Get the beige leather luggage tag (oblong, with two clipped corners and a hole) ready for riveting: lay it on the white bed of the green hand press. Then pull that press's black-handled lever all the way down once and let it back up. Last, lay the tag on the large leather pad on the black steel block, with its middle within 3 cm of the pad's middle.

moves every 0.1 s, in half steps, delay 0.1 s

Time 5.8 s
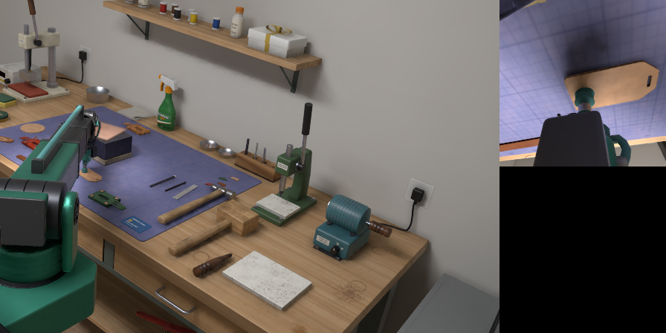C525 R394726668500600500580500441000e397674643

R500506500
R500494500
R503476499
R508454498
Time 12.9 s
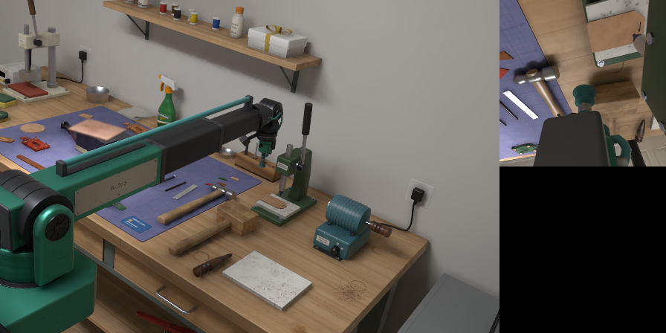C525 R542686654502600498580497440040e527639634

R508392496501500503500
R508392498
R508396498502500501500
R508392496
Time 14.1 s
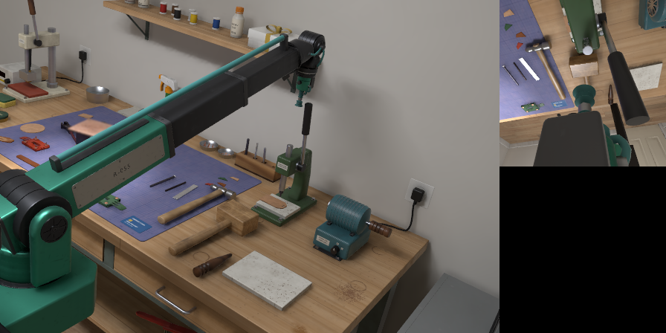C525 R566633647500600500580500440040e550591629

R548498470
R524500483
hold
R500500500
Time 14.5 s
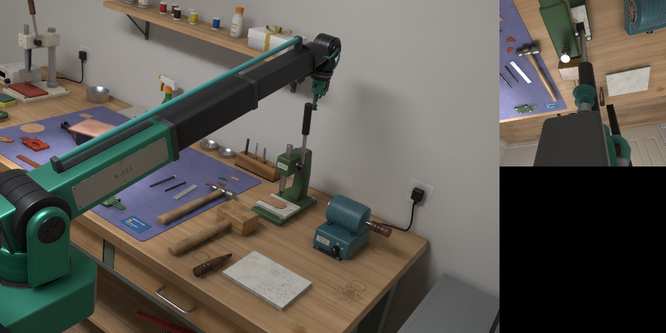C525 R572633643500600500580500440040e556591625

hold
R499500497
R491502489
R483504476
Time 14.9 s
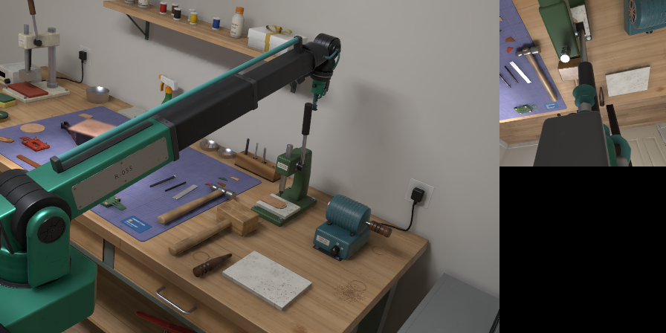C525 R571633642500600500580500440040e555591624

R473504465
R467508456
R458516444
R451524434
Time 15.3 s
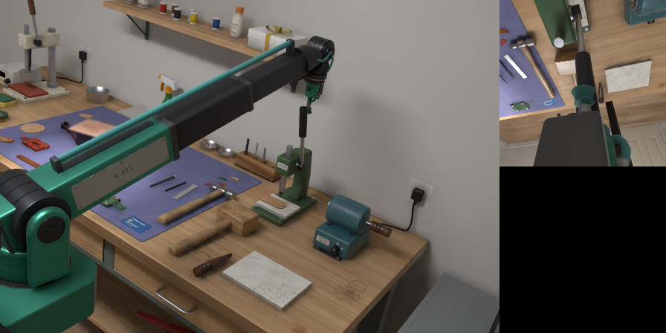C525 R564635632500600500580500440040e548593615

R447532429
R447540429
R449552433
R451562437
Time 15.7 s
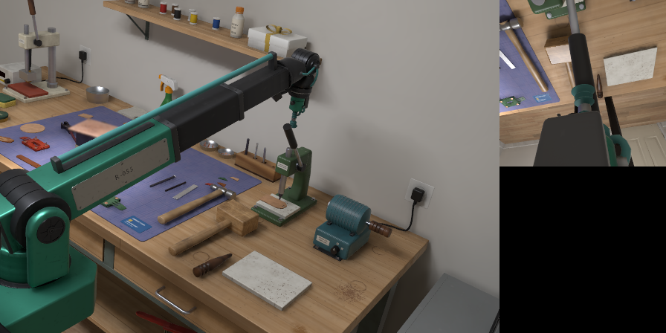C525 R553644617500600500580500440040e536602600

R455570442
R458578444
R467580456
R474580467
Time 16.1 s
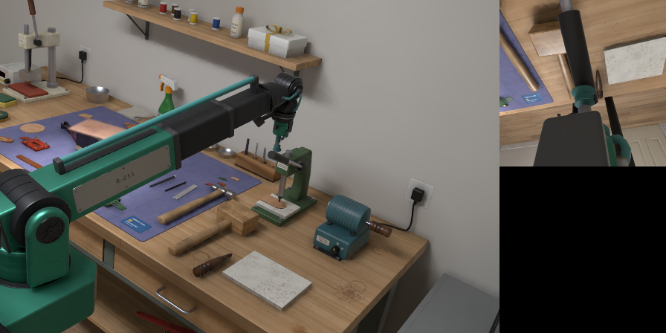C525 R544660605500600500580500440040e527617588

R483572479
R490560486
R494550491
R496544495
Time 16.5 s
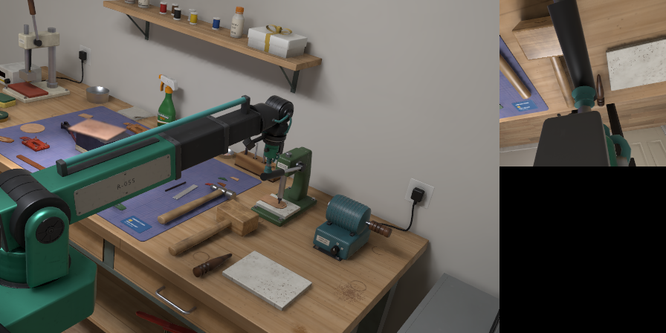C525 R541674602500600500580500440040e524629585

R498538496
R496536495
R496536492
R502500501
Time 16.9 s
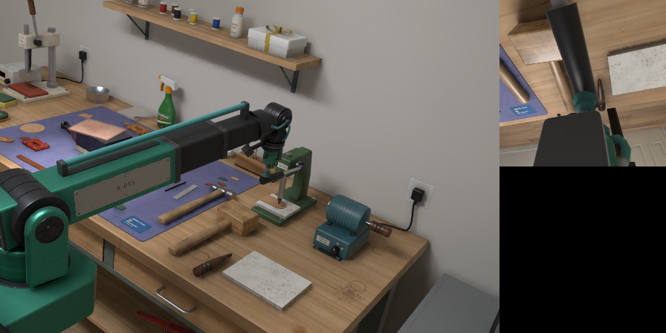C525 R541676603500600499580500440040e524631585

R502502501
hold
hold
hold
R500506500
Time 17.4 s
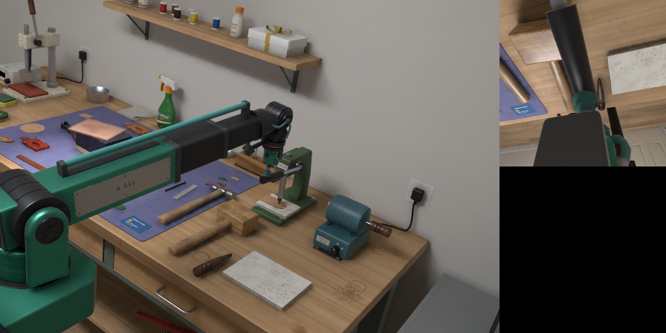C525 R542676603500600499580500440040e524631585

R500504500
R500502500
R502500501
R502500501
R502498501
R502482501
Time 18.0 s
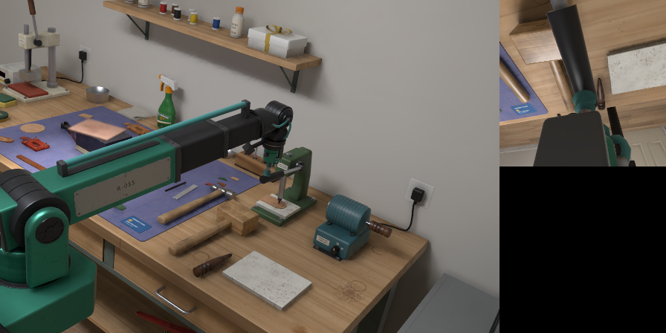C525 R542675603500600500580500440040e524630585

R502460501
R507438507
R516418519
R525412534
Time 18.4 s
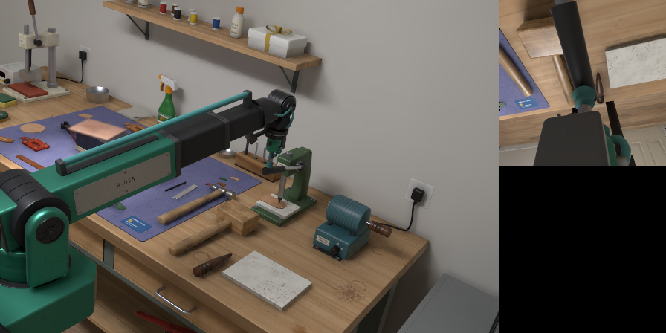C525 R543662605500600500580500440040e526619587

R533416544
R540418554
R546426561
R551434567
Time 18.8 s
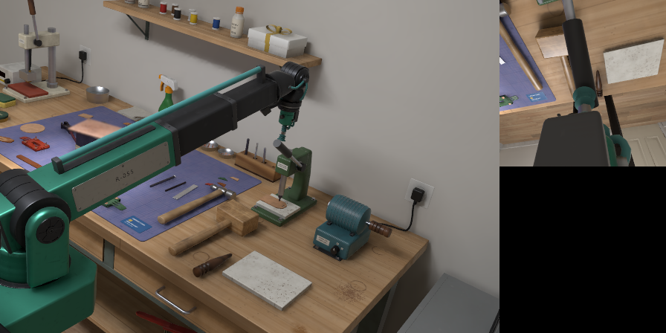C525 R552645616500600500580500440040e535603599

R551448567
R553456571
R552468570
R548478565
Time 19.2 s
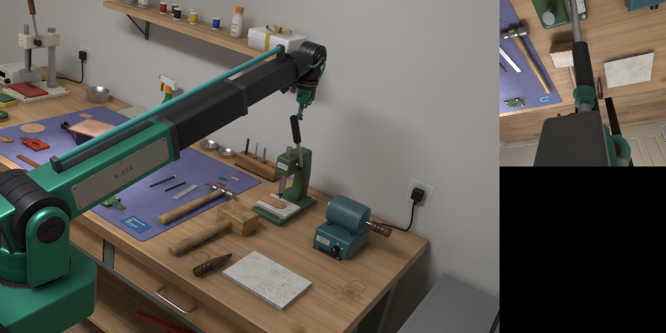C525 R563635631500600499580500440040e547594614

R545486558
R536490547
R528494537
R517498521
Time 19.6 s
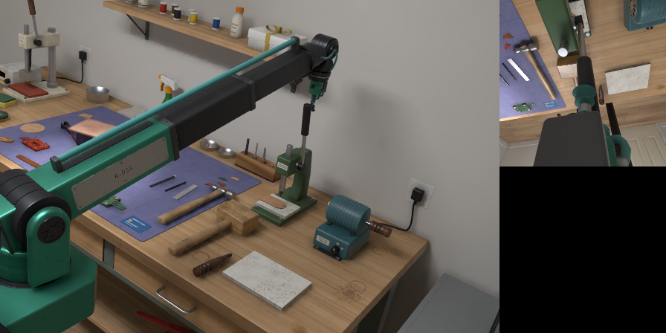C525 R571632642500600499580500440040e555591624

hold
R500498500
R500498500
hold
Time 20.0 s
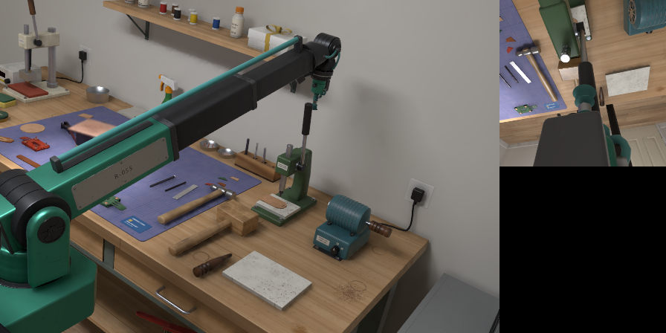C525 R572632643500600500580500440040e556591625

R486500510
R467500523
R445504530
R425508531
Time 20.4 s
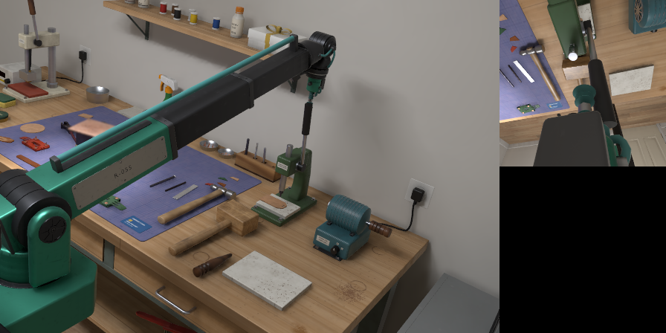C525 R565633647500600500580500440040e549591629

R416518527
R414528523
R433548517501500498500
R454572510
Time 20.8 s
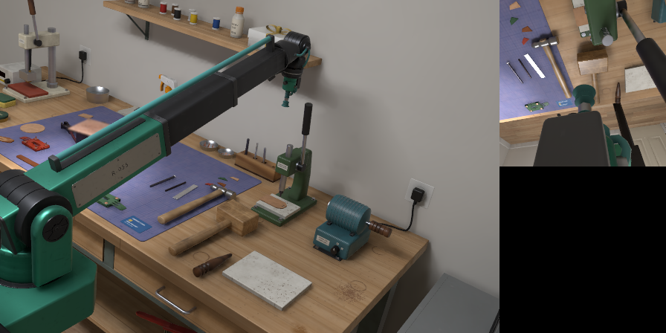C525 R548639652501600500580499440040e533597633

R474590506
R487596505498500499500
R492600504
R494602505
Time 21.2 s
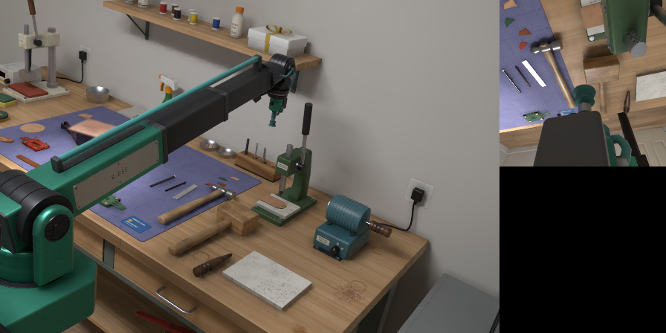C525 R544660653501600499580498440040e529616634

R492600504498500499500
R491600503
R494598501499500497500
R498598499498500496500
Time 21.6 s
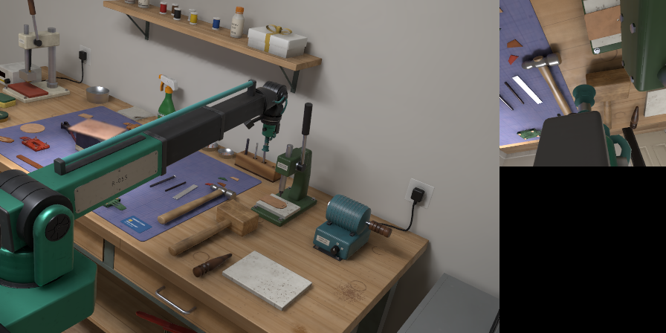C525 R542682654503600498580497440040e527636634

R502594494495500494500
R505586489494500491500
R507574486496500492500
R507556486495500494500
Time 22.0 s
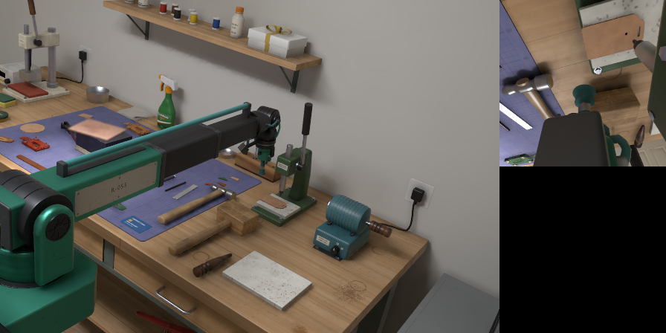C525 R543701652508600494580490440040e525653634

R506532492
R502512497
hold
R500498500
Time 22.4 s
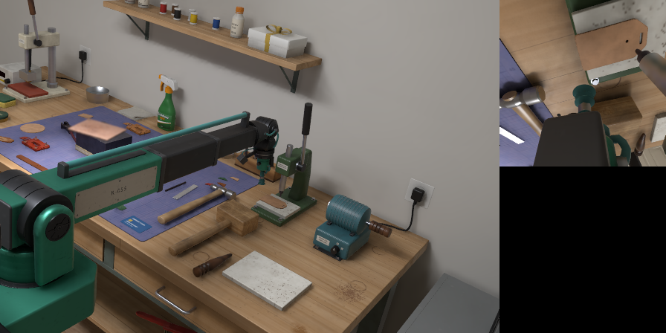C525 R544706651509599493579488440040e525657634

hold
hold
R515518503498500496500
R530536506496500492460
R533544506495500494500
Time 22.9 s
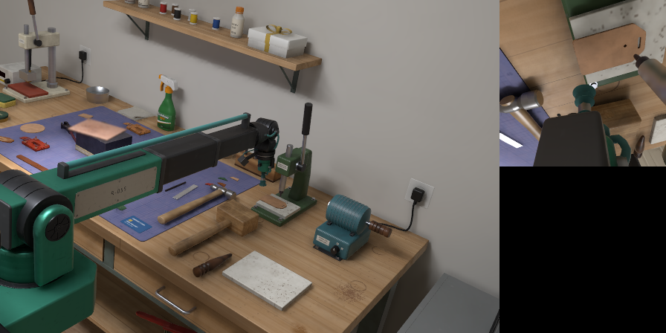C525 R548711652513599491579484441040e527660635

R525544503496498495500
R513536499
R507528497
R504522498
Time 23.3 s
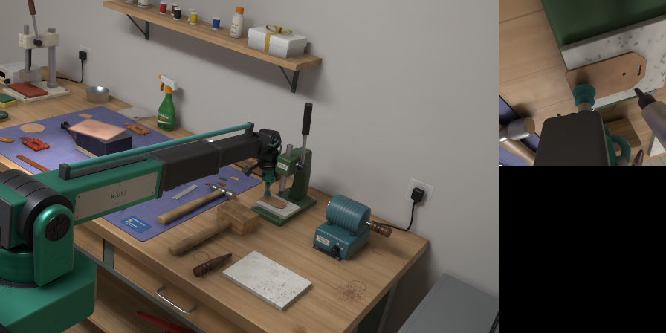C525 R551717651514598490579482442000e529667636

R502520497
R501510498
R499504502
R492494504502500501500
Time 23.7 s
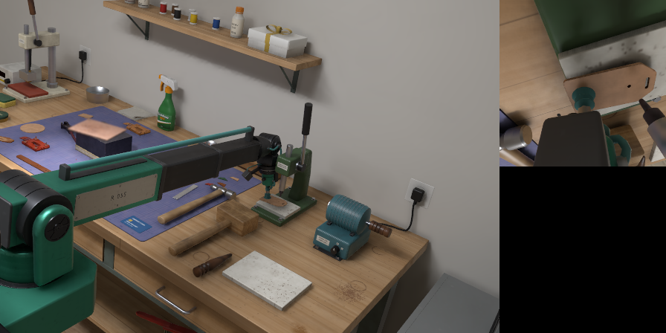C525 R551719651514598490579483442000e530669636

R482482509
R467482516504500505500
R454486521506500509500
R445478523506502512500
